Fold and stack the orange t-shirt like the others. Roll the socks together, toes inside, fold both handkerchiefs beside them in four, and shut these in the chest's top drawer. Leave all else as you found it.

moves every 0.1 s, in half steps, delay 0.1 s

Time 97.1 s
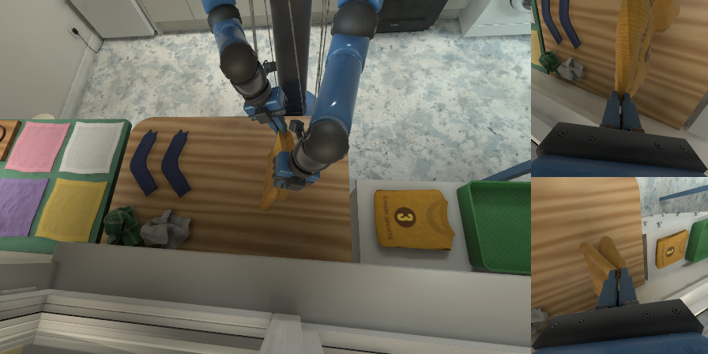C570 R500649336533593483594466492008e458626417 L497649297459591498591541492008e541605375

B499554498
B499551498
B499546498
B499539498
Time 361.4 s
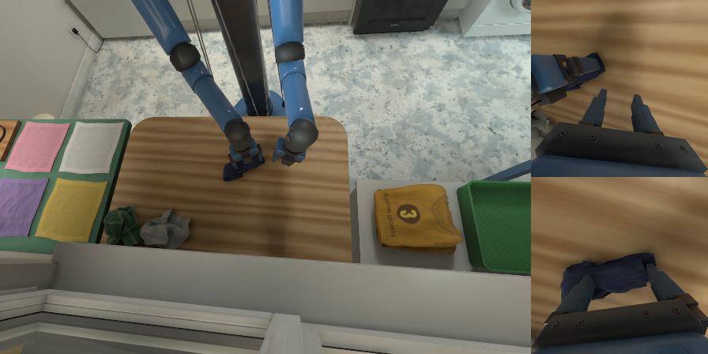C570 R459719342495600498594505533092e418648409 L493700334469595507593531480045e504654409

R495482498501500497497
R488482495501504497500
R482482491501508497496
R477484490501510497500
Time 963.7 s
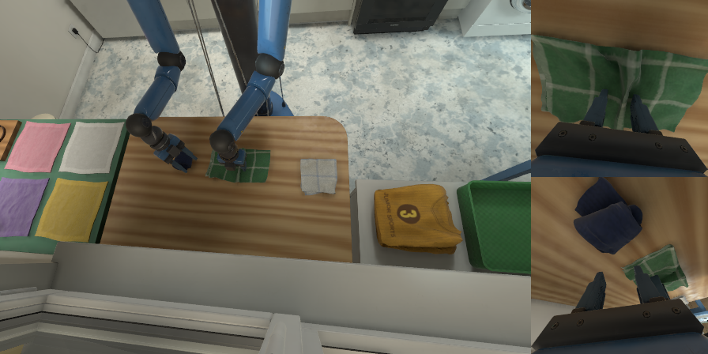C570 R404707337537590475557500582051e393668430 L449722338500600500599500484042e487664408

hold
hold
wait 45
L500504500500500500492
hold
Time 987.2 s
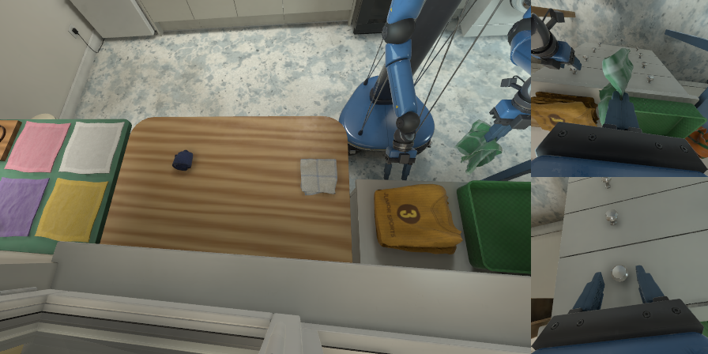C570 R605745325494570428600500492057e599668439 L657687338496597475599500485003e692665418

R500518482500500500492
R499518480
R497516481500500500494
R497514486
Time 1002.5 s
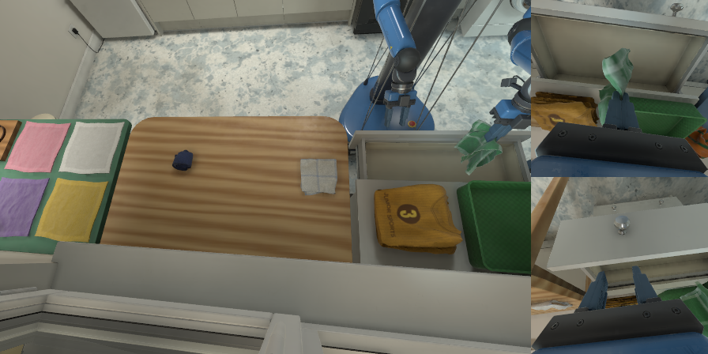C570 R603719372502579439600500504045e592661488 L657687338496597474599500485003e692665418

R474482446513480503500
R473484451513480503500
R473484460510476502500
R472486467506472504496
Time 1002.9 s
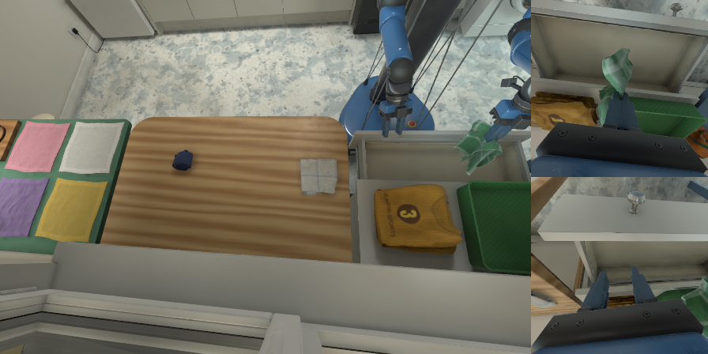C570 R597715361510585448598500519040e599667473 L657687338496597475599500485003e692665418

R473488473506468504500
R472488476506468504500
R470490477505468504500
R471490479504468503496
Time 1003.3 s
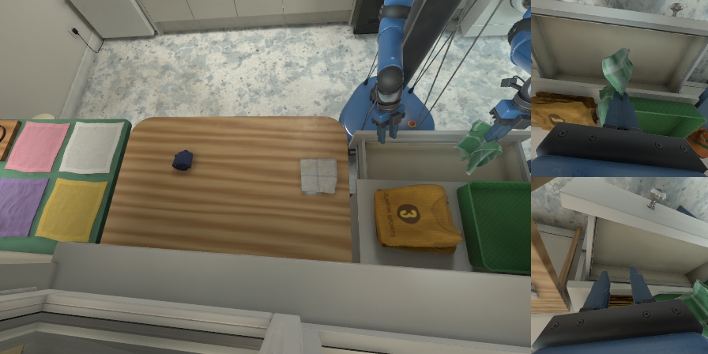C570 R591712355520587455591501542036e599669460 L657687338496597474599500485003e692665418

R472490481505468502500
R473490482506468504500
R476490483504472503500
R479492486504476503500
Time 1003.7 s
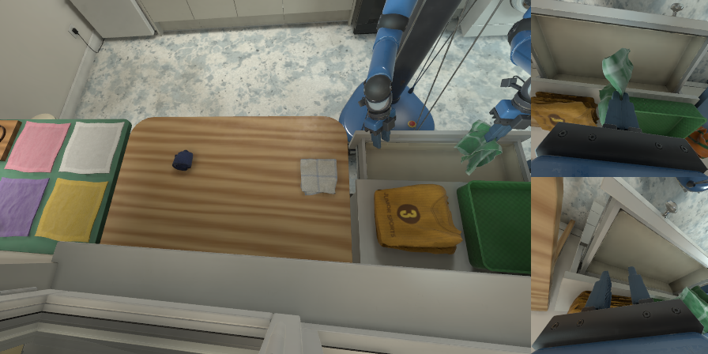C570 R585710351529589464578500563032e596669447 L657687338496597475599500485003e692665418

R483494489504484503500
R487494493501490502497
R494496496
hold
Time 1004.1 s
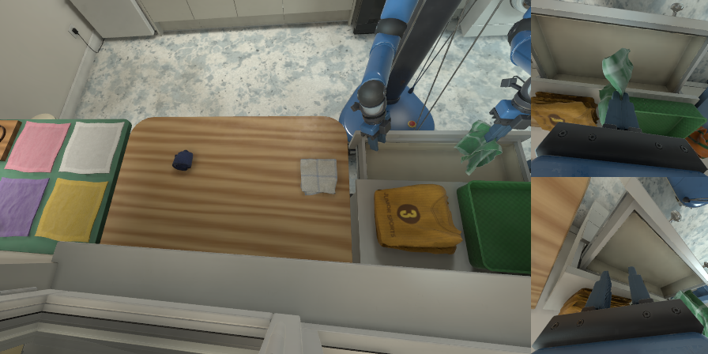C570 R582709348531590469570500571032e593668440 L657688338496597475599500485003e692665418

hold
hold
hold
hold
L493506499
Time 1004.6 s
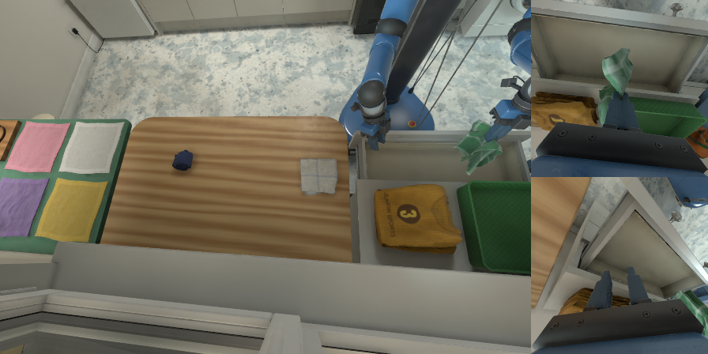C570 R582709348531590469570500571029e593668440 L657687338496597475599500485003e692665418

L486514498501500502500
L479522499504500503500
L472526499505500504500
L467532497503498505500
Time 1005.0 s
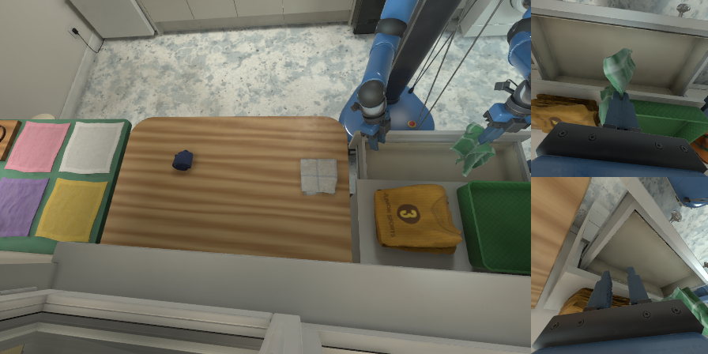C570 R582709348531590469570500571029e593668440 L653691338495597476599502485003e691665418

L462536497504498507500
L461540498505500506500
L461540498505500506500
L462540497505500506500
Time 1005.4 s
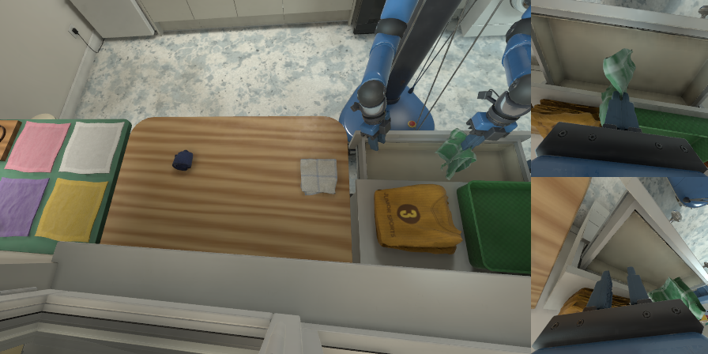C570 R582709348531590469570500571029e593668440 L645700337491597480599506486003e689664416

L467540497504500507500
L475540495504500512500
L481538494505502513500
L487538496505502513500
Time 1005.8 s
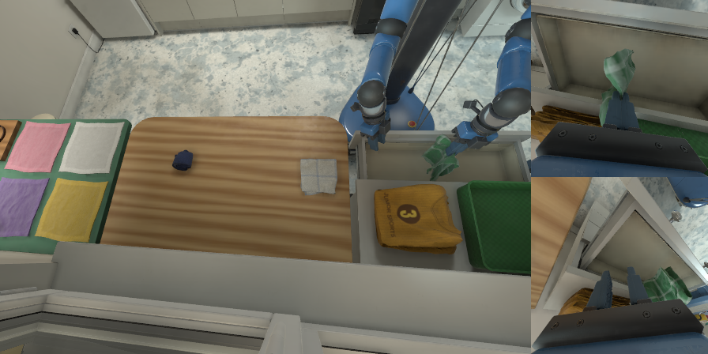C570 R582709348531590469570500571029e593668440 L639709336484597483598513487003e688663415

R500500500 L491538496503502514500
L495536496503502514500
L500534496505502513500
L507530496505502513500
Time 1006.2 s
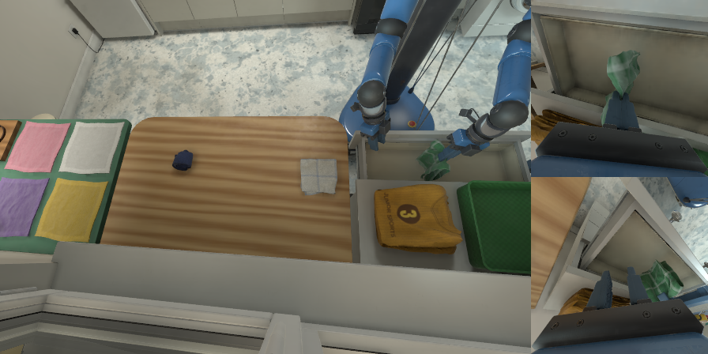C570 R582709348531590469570500571029e593668440 L637717336474596487596524486003e689663414

L515528494502502513500
L522526495499502512500
L527524495499502512500
L529522496501502511500
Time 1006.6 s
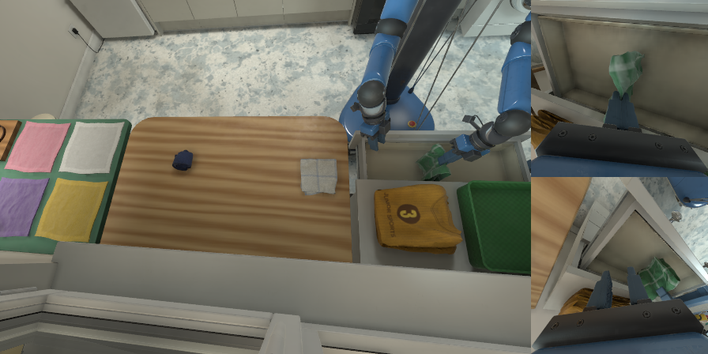C570 R582709348531590469570500571029e593668440 L640723334465593489593533484003e692663414

L530522498501502511500
L530522498501502511500
L529522496501502511500
L529520496501502511500
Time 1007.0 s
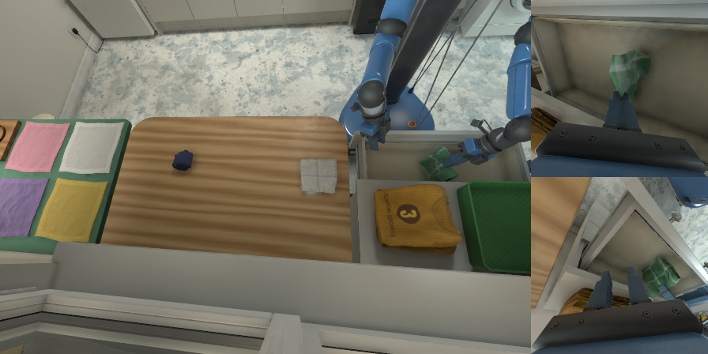C570 R582709348531590469570500571029e593668440 L647729333457590490590541483003e695664415

L532520497500500509500
L533522499502500508500
L531522500502502508500
L530520498500502509500
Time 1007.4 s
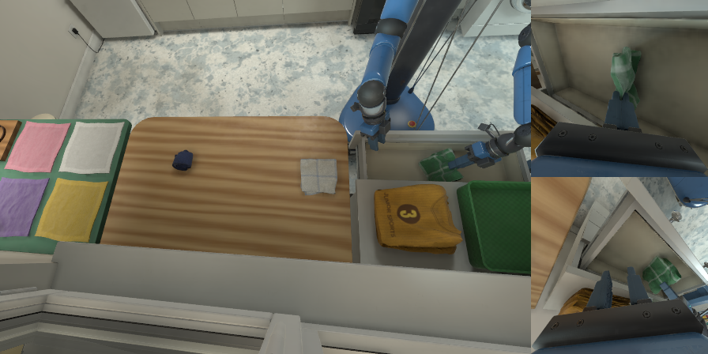C570 R582709348531590469570500571029e593668440 L654733333451587492587547483003e698664414

L530520498500502509500
L530520498502502508500
L529520499502500508500
L529520499500500509500
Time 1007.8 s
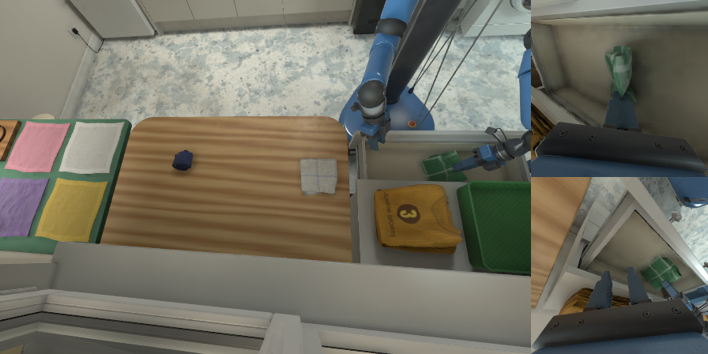C570 R582709348531590469570500571029e593668440 L660738332445583493583553482003e701664412

L528520497499502507500
L528520497501502506500
L526520498501502506500
L527520500502500508500
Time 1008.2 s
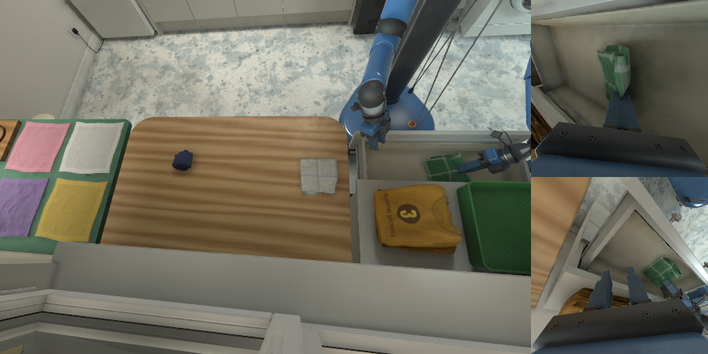C570 R582709348531590469570500571029e593668440 L667743332440580494579558482003e703662408

L526518498500500509500
L524518499501502506500
L524516499500502504500
L521514498500500504500
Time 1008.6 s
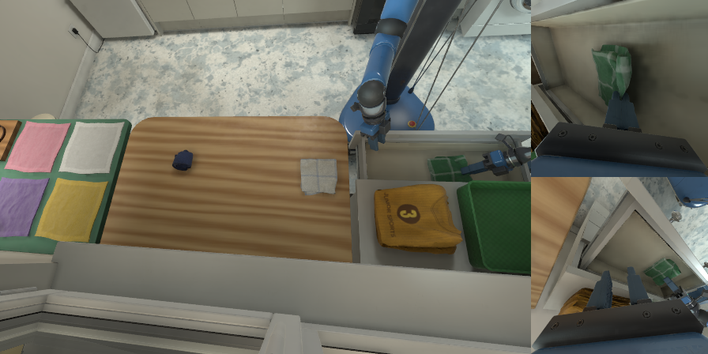C570 R582709348531590469570500571029e593668440 L672747331436577495576562481003e706660403

L518512500501500506500
L515510499
L515508499501500502500
L512506501501500502500
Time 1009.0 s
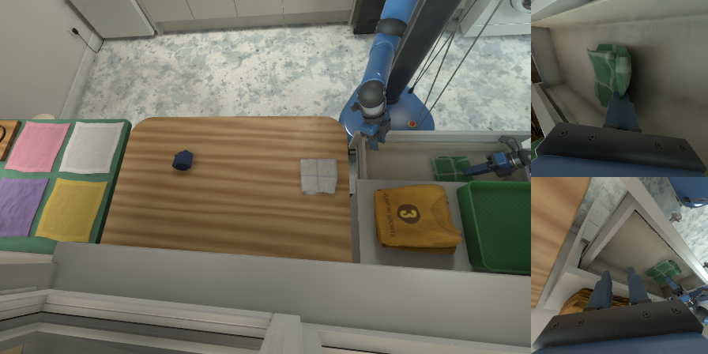C570 R582709348531590469570500571029e593668440 L676750331433574495574565482003e709656396

L509504500
hold
hold
hold
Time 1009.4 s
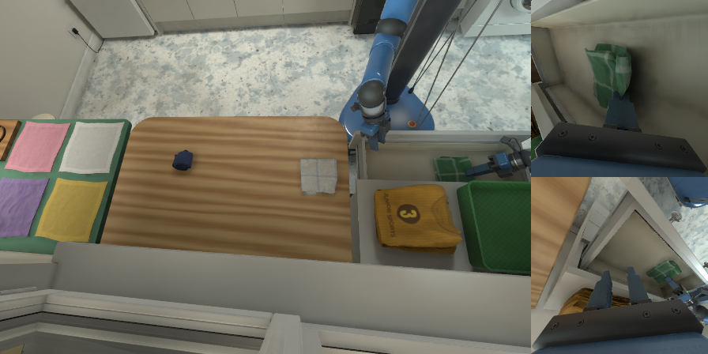C570 R582709348531590469570500571029e593668440 L678750331433574496573566482003e711654393

hold
L500500500500500500512
hold
hold
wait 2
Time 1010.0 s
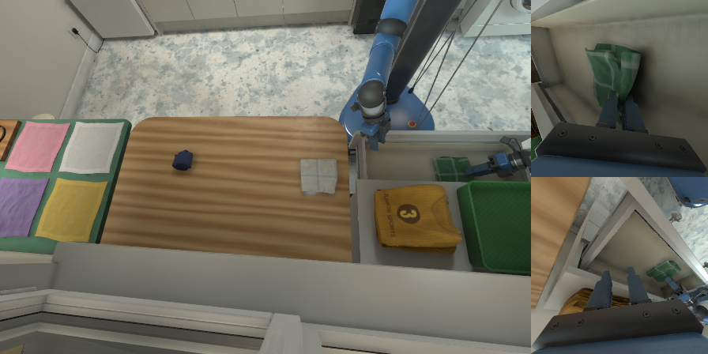C570 R582709348531590469570500571029e593668440 L678750331433574496573566482015e711654393

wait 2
L503500501
L504500500
L509500500499500498500
L513500500499500494500
L515500499498500492500
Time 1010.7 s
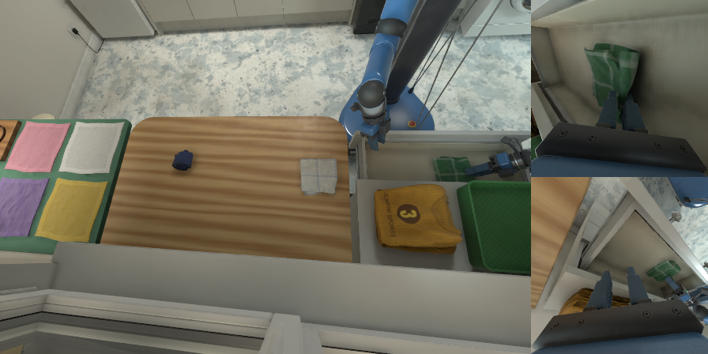C570 R582709348531590469570500571029e593668440 L679751331433574496574565482015e711654393

L517500498500498491500
L518498500499498489500
L518494500497498486500
L516490501499498485500
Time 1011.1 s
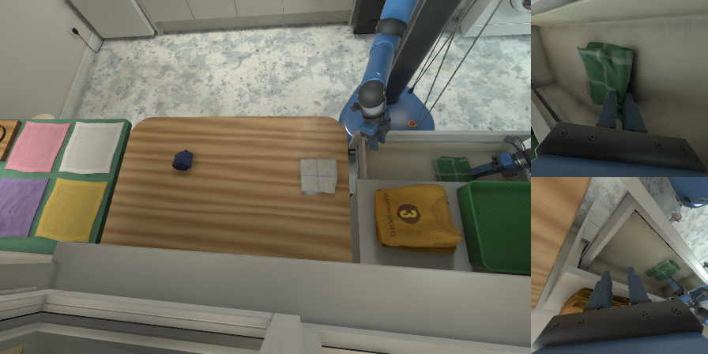C570 R582709348531590469570500571029e593668440 L682750330439579494578560482015e711657398

L514484502499498485503
L513476503498498483500
L508470503499496480500
L504468503498496479500
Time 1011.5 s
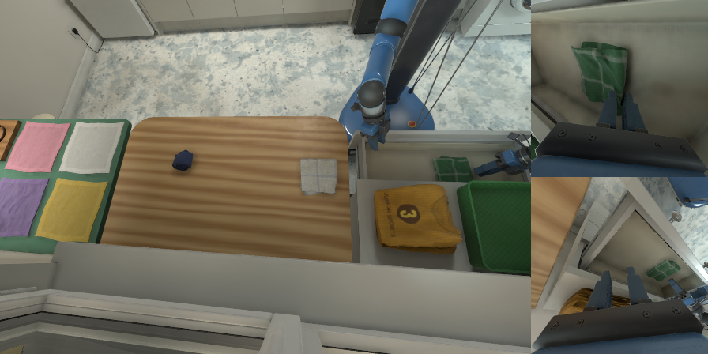C570 R582709348531590469570500571029e593668440 L686747331449586492585549482015e709662407

L497466504496496479500
L489468505497496481500
L480470506497498481500
L474472507497498481500
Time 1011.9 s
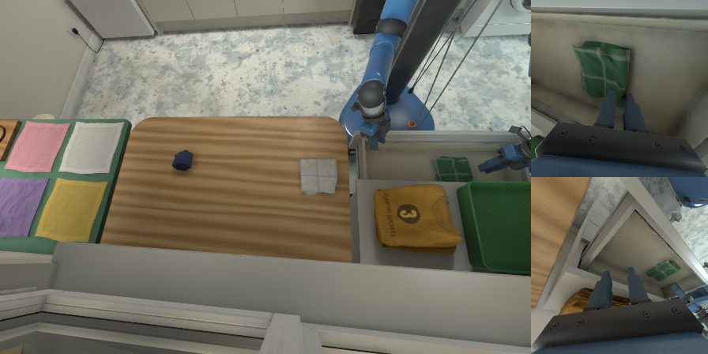C570 R582709348531590469570500571029e593668440 L685740331463592489592535485018e705665415

L470472507498496483500
L468472508498498483500
L470474507498498483500
L474478507496498484500
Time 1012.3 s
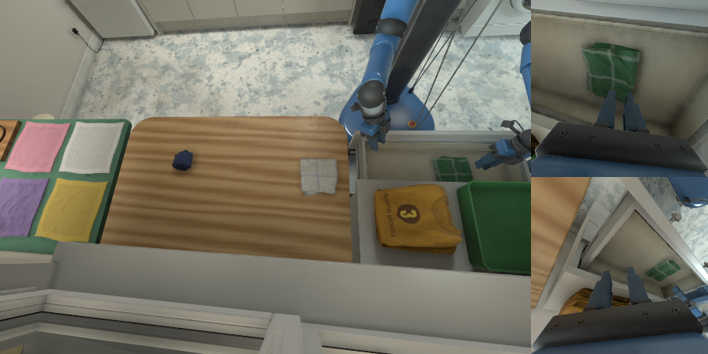C570 R582709348531590469570500571029e593668440 L679733333477596486597521486018e702666420

L478482505497498486503
L482484505500498491500
L487488502500498496500
L494494501499500498500
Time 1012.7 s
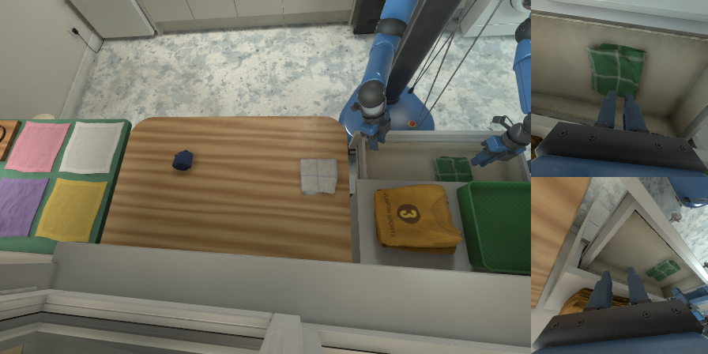C570 R582709348531590469570500571029e593668440 L674729334487598484599511487018e700666421

hold
hold
L500500500
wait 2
L496494500
